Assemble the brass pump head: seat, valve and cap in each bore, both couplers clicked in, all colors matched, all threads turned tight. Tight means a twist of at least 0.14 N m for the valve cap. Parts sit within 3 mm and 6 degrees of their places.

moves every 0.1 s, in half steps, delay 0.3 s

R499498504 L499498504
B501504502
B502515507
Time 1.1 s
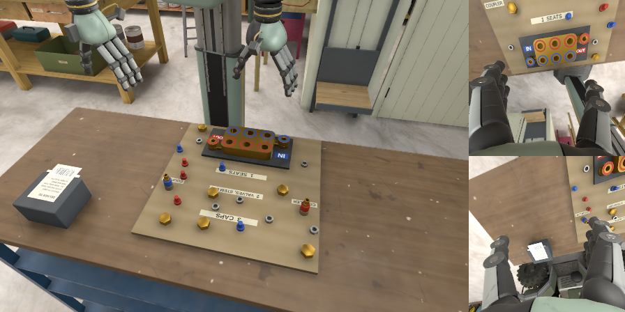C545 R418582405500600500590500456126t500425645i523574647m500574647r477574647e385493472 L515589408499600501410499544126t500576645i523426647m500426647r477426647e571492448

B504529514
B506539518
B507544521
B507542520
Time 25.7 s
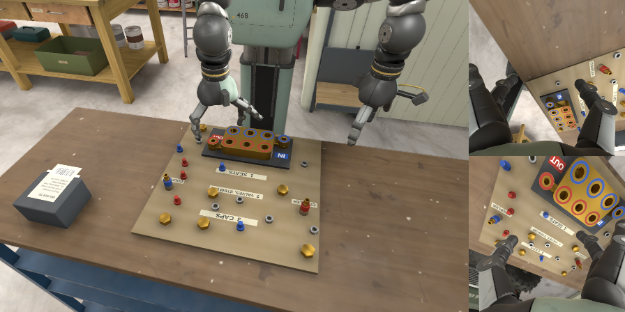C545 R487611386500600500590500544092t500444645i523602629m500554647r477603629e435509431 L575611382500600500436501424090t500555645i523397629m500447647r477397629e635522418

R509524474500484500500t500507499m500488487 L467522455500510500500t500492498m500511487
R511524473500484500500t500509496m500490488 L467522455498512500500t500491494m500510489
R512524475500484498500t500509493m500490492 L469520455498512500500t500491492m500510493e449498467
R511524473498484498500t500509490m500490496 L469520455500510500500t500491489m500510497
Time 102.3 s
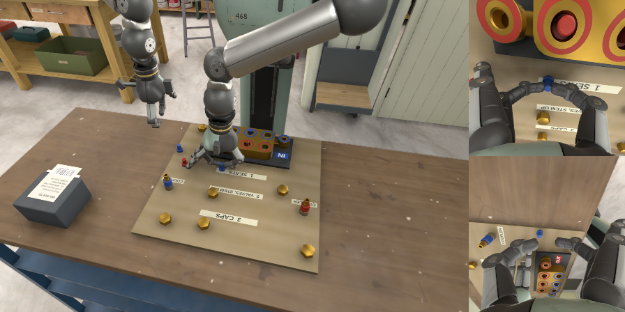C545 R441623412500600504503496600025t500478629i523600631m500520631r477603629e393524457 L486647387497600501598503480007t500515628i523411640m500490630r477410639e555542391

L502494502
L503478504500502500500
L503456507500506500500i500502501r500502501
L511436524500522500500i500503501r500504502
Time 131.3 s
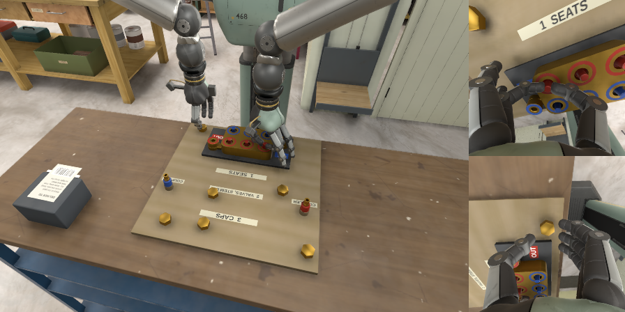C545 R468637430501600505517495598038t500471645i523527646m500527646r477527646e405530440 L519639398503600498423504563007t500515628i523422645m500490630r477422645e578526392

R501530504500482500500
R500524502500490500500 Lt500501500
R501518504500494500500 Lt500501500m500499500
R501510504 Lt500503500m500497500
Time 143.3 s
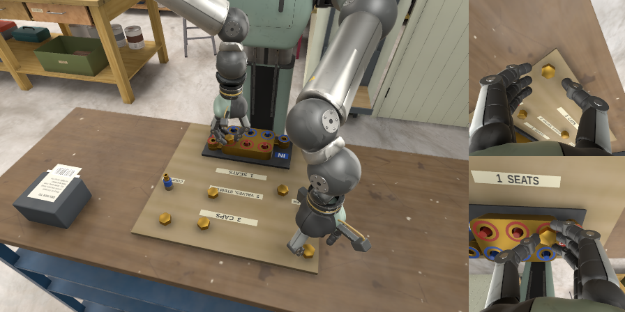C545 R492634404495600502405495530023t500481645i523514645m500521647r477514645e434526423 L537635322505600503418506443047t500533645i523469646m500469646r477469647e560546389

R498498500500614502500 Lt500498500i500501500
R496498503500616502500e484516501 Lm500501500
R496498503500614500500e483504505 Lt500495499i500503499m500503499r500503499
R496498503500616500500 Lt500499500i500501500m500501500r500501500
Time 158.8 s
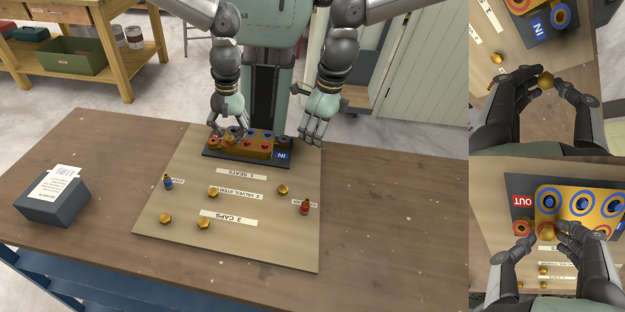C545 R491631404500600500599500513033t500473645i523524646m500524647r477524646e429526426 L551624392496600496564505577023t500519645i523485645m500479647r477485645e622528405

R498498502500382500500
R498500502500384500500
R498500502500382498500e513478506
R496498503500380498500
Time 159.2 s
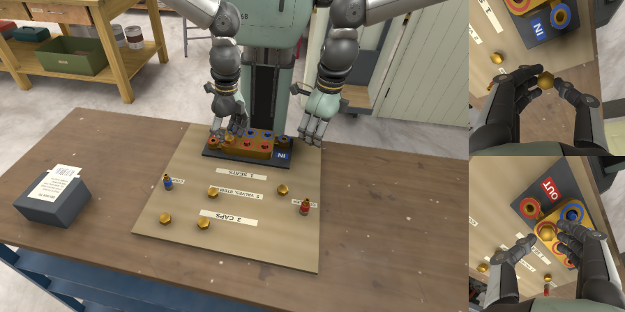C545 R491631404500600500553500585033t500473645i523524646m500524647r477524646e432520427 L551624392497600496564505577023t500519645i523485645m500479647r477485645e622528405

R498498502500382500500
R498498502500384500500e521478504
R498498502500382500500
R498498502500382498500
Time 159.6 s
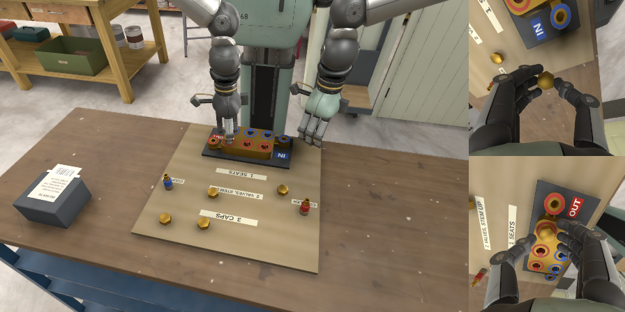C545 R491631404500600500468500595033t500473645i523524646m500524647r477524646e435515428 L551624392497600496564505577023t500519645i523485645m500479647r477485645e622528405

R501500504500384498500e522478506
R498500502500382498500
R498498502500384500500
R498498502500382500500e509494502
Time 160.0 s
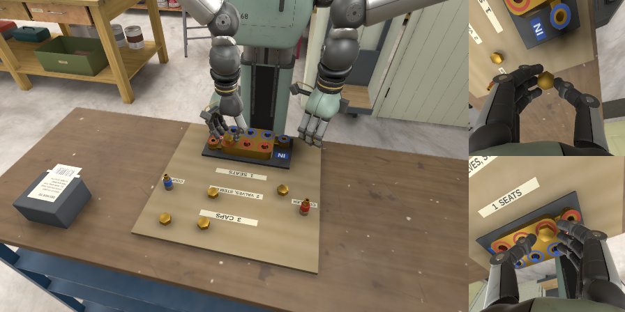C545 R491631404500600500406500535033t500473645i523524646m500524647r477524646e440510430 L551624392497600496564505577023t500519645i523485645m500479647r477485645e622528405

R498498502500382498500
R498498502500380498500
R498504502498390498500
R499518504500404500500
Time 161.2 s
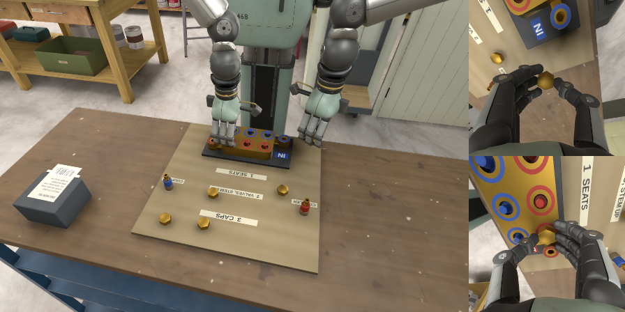C545 R491634404500600500468500405025t500478645i523518646m500521647r477519646e447505430 L551624392497600496564505577023t500519645i523485645m500479647r477485645e622528405

Rt500508497
Rt500508497m500493498r500498499
Rr500498500
Ri500499500
Rt500507498
R498498502500514500500t500511496i500497499m500490497r500498499
R500498502500540500500t500512496r500498499
R500498502500570500500i500497499m500489497r500497499e467528488
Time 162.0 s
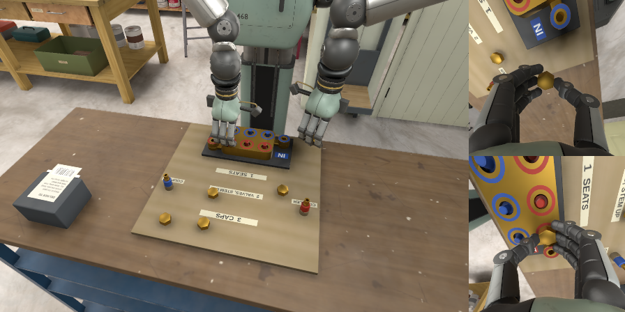C545 R491634404500600500468500405023t500480644i523516646m500520647r477516645e447506430 L551624392496600496564505577023t500519645i523485645m500479647r477485645e622528405

R500498502500598500500t500512496
R500498500500614500500
R500498500498618500500m500488497
R498498500498620500500i500499500
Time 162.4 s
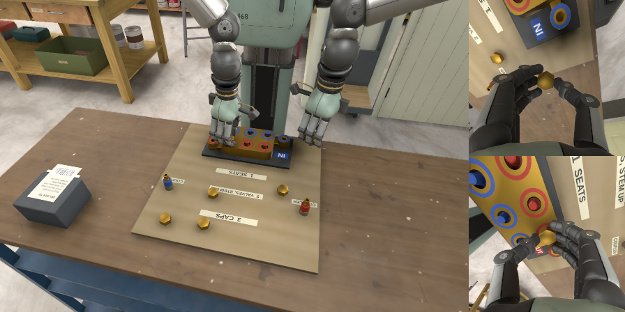C545 R491634405500600501435500424022t500481644i523513645m500521647r477514644e442510428 L551624392496600496564505577023t500519645i523485645m500479647r477485645e622528405

R498498498500620500500
R496498499500620500500
R496498499500618500500e485522495
R496498499500618502500
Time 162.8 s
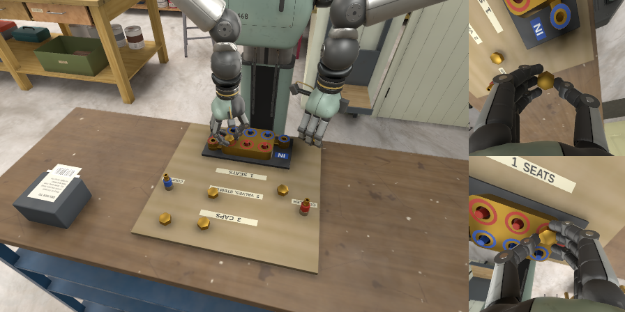C545 R492634404500600500400500503022t500481645i523512645m500521647r477513644e436517427 L551624392496600496564505577023t500519645i523485645m500479647r477485645e622528405

R494498501500618502500
R494498501500622500500
R492498502500620500500e483524497
R493498503500618502500e489518498
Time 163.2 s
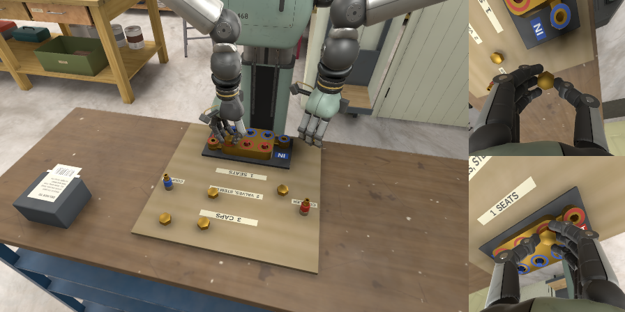C545 R492634404500600500439500579022t500481645i523512645m500521647r477513644e433522425 L551624392496600496564505577023t500519645i523485645m500479647r477485645e622528405

R495498505500620502500t500512496i500499500m500486496r500499500e489524496
R495498505500620500500
R493498505500618500500e487524498
R495498505500618502500e491520498
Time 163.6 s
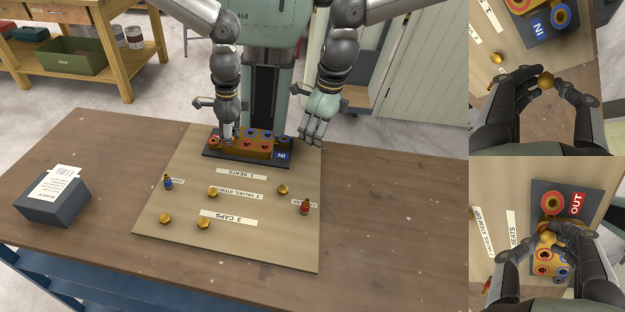C545 R491634403500600500525500597022t500482645i523512645m500521648r477513644e430527425 L551624392496600496564505577023t500519645i523485645m500479647r477485645e622528405

R497498507500618502500
R497498507500620500500t500510496m500483494e491522498
R497498507500620500500e498502500
R499498506500610500500e504490501
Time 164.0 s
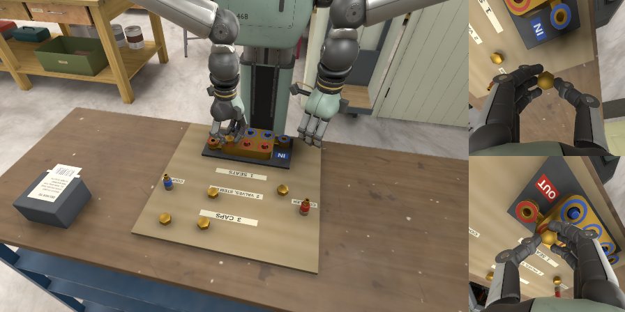C545 R490634404500600500591500541022t500483644i523511645m500523648r477512644e427533424 L551624392497600496564505577023t500519645i523485645m500479647r477485645e622528405

R499498506500594500500
R499498506500574500500
R499498504500560500500
R501498504500550500500e504494499
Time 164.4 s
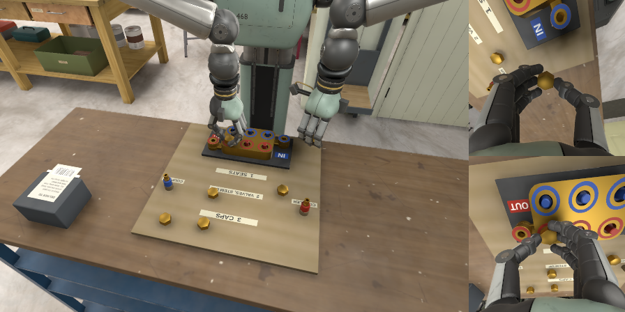C545 R490634404500600500591500459022t500483644i523511645m500523648r477512644e426533425 L551624392496600496564505577023t500519645i523485645m500479647r477485645e622528405

R501498504500546500500e510480500
R501498504500546500500
R498498502500546500500
R498498502500540500500 L498498502
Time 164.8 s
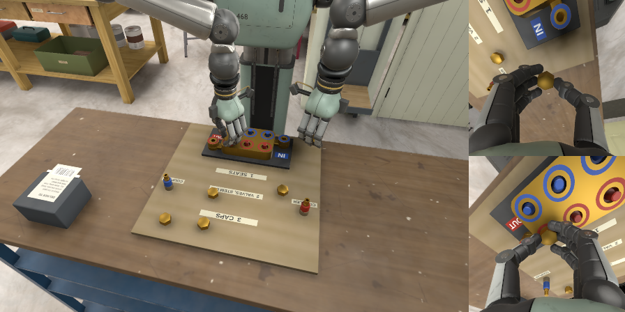C545 R491634405500600500565500424022t500483644i523511645m500523648r477512644e427532425 L551624392497600496564505577023t500519645i523485645m500479647r477485645e622528405

R498498502500528500500
R498498500500520500500e502498500
R498498502500496500500
hold
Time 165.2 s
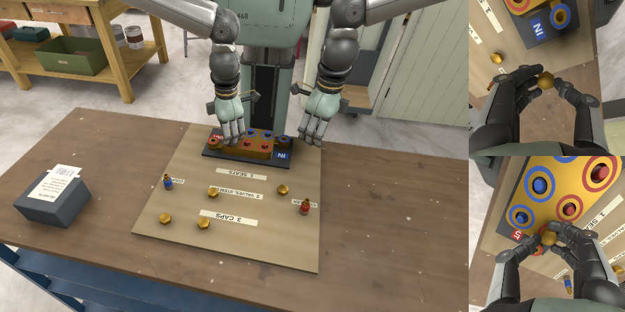C545 R491634405500600500540500408023t500483645i523511645m500523648r477512644e426534424 L551624392496600496564505577023t500519645i523485645m500479647r477485645e622528405

hold
hold
hold
R498498502t500507498m500488497r500499500
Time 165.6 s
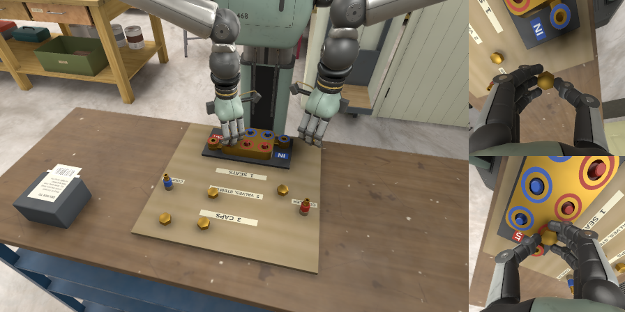C545 R491634405500600500540500408023t500482645i523511645m500523648r477512644e427533424 L551624392497600496564505577023t500519645i523485645m500479647r477485645e622528405

R500498500t500502499m500497499r500499500
Rt500499500m500501500r500501500
Ri500501500
Rt500499500i500502500m500501500r500502500
Rm500501500r500502500
Rt500497499i500505500m500504499r500505500
R498496502t500496499
R498482498500498500500t500496499m500502500
R492468489500492500500t500498500i500504501m500499500r500502501 L496498503
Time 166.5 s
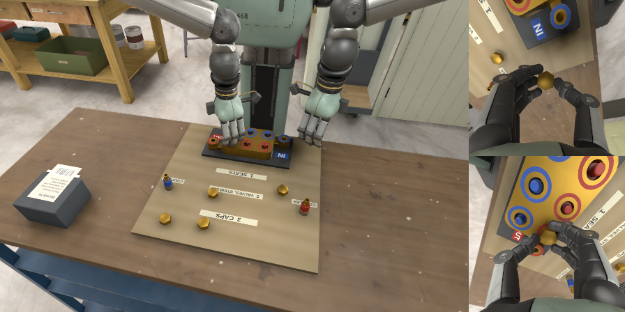C545 R491634405500600500540500408028t500480645i523512645m500525648r477513644e427533424 L551624392497600496564505577023t500519645i523485645m500479647r477485645e622528405

R475470464498474498500t500496501i500508502m500501500r500507502 L481496508
R457480437498458498500t500495501i500510502r500508502 L460496512
R446490421498450498500m500501499r500508501 L432498517
R443496417498448498500m500500499 L414500521
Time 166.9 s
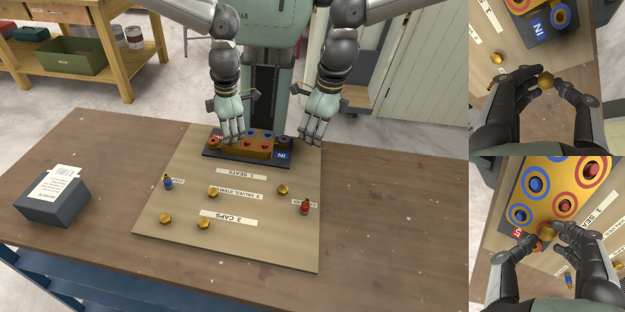C545 R490630402500600500545500410033t500476644i523517645m500527648r477518645e425530426 L550624392496600496564505577023t500519645i523485645m500479647r477485645e621527404

R443498417498446498500i500503500 L405502525e403488464
R446498419498446500500 L407504526e403492470
R448498418498446500500 L417510524e412504474
R450500418498446498500 L437518520e427512482
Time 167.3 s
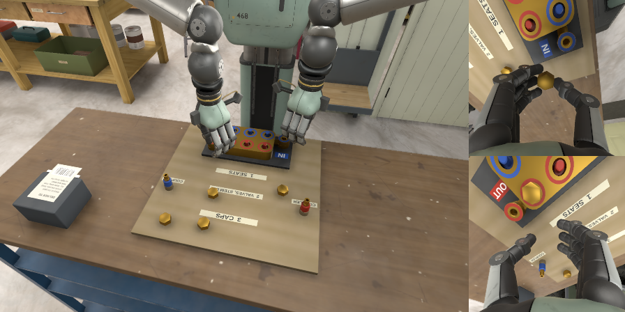C545 R479628385502600499574498433038t500472645i523526647m500528647r477526646e423529427 L535624395497600496564505577023t500519645i523485645m500479647r477485645e604525396

R449504416498446498500 L463524511e457514488
R450508418498446498500 L489528504
R450510420498448498500e548528472 L500516502
R450512420498448498500e553552467
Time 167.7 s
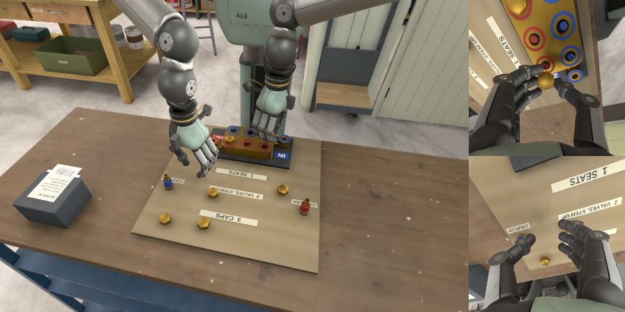C545 R467628366503600500594497467038t500472645i523527647m500527646r477527646e428528425 L519627399497600496564505577023t500519645i523485645m500479647r477485645e588527392

R456518431498454498500e563564465 L502498502
R463524446500462500500e571564468
R479524467498478500500e555552479
R493524487498490500500
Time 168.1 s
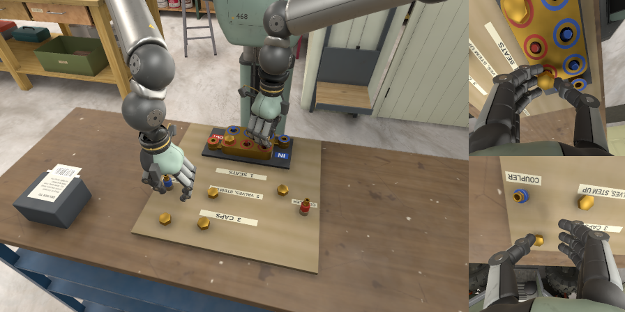C545 R456631349505600501600495505038t500472645i523527647m500527646r477527646e439537419 L519630400497600496564505577023t500519645i523485645m500479647r477485645e587528392

R496514499
hold
R499498504498500500500
hold
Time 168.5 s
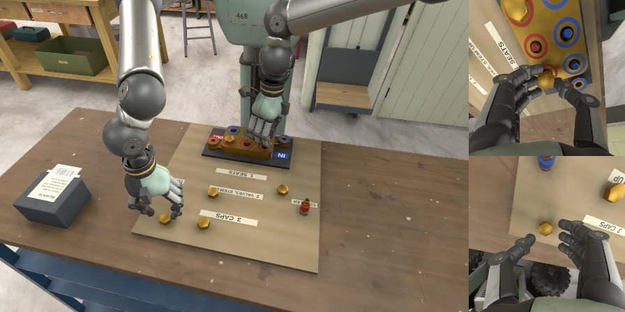C545 R452637342506600502598494520038t500472645i523527647m500527646r477527646e447545416 L519630399497600496564505577023t500519645i523485645m500479647r477485645e587528392

hold
hold
hold
R501498506
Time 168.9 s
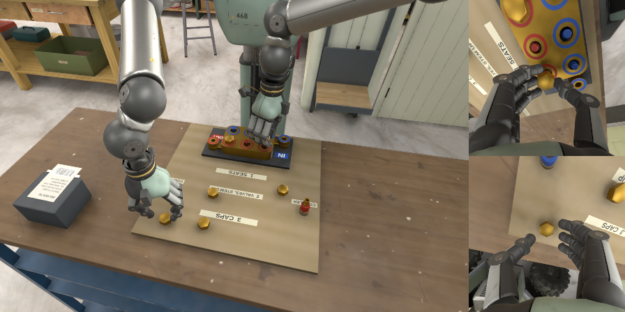C545 R452637342505600501598495520038t500472645i523527647m500527646r477527646e446545416 L519630399497600496564505577023t500519645i523485645m500479647r477485645e587528392

R502498508
hold
hold
hold
R499514504500506500500 L502510502
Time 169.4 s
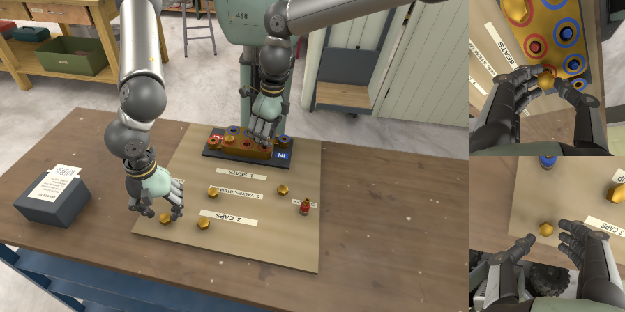C545 R452637342505600501598495520038t500472645i523527647m500527646r477527646e445544416 L519630399497600496564505577023t500519645i523485645m500479647r477485645e587528392

R499528504500512500500 L503520504
R501530504500512500500 L501518504
R500524502 L500512502
R501516504500502500500 L500506502
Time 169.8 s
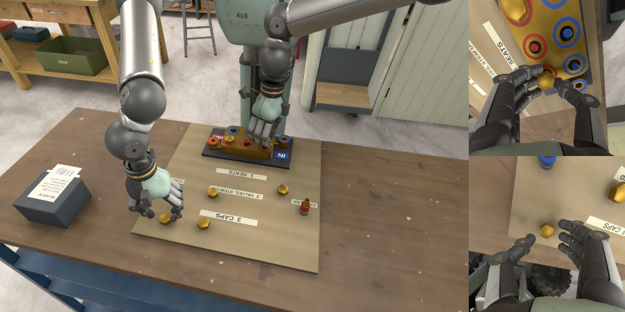C545 R452640342505600501599495516038t500472645i523527647m500527646r477527646e446547416 L519633400497600496564505577023t500519645i523485645m500479647r477485645e587530391

R499508506
R499502506 Lt500494498i500501500m500510497r500501500
hold
hold
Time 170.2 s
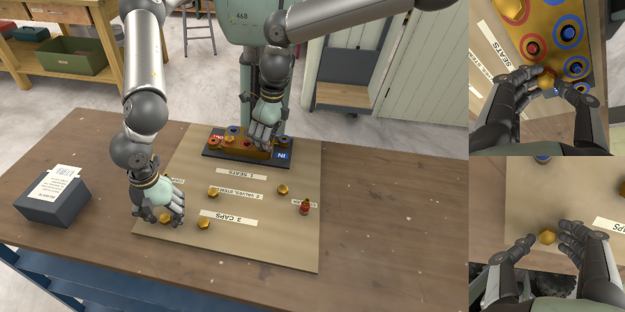C545 R452644342505600501599495513038t500472645i523527647m500527646r477527646e447550416 L519634399497600496564505577023t500519645i523485645m500479647r477485645e587531391

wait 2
Rt500504500i500497500m500497500r500497500 L500498502500526500500
Rt500505500i500493500m500493500r500494500 L500498500500556500500
Rt500505500i500490500m500490500r500491500 L500498500500584500500e505492503
Rt500505500i500495500m500495500r500496500 L500498500498604500500
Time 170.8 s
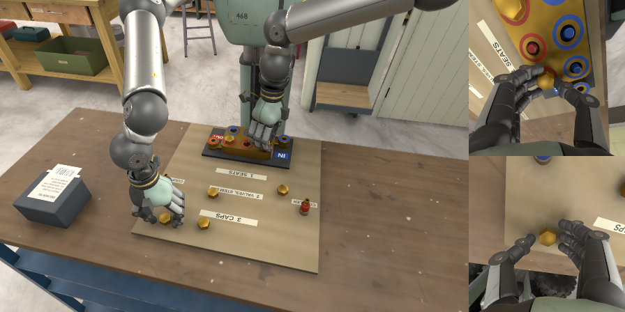C545 R452644342505600501599495513038t500472645i523527647m500527646r477526646e446550416 L519635399497600496566505575023t500519644i523486645m500479647r477486645e587531391

Rt500505500i500495500m500495500r500496500 L500498500498614500500e501488504
Rt500505500m500501500r500497500 L500498500498616500500
Rt500502499i500499500m500498500r500499500 L500498500498616500500e489482506
Rt500505498i500498499m500496499r500499500 L498498500500616498500
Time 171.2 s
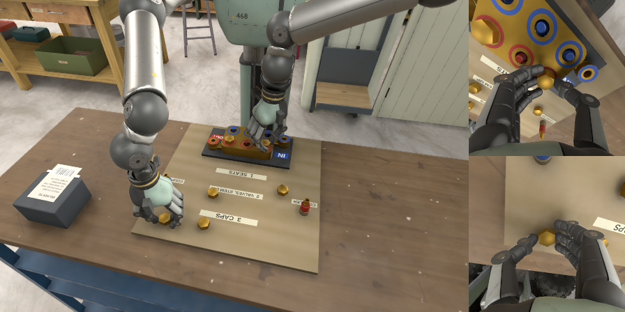C545 R452644342505600501599495513026t500477645i523519647m500520647r477520646e446550416 L519635399495600499598506518023t500519644i523486645m500479647r477486645e588529392

Rt500507497i500497499m500493498r500498499 L498498500500616498500
Rm500494498 L498498500498616500500e478482504
Rt500507498i500497499m500492498r500497499 L498498502498616500500
R501496506 L498498502498618500500e469474508
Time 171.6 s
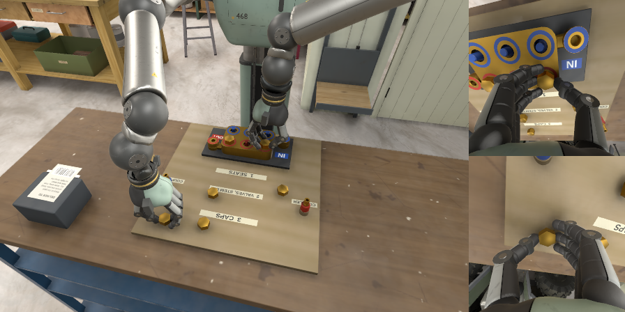C545 R452644342505600501599495513024t500479645i523517646m500521647r477518646e446550416 L519635399496600504578505437023t500519645i523486645m500479647r477486645e586525393

R501478506500498500500 L496498503498618500500
R500454512498490500500 L496498503498614500500
R501430528498466500500i500499500m500491497r500499500 L498498502498616500500e465478511
R501420549500440500500e455430521 L499498504498616500500
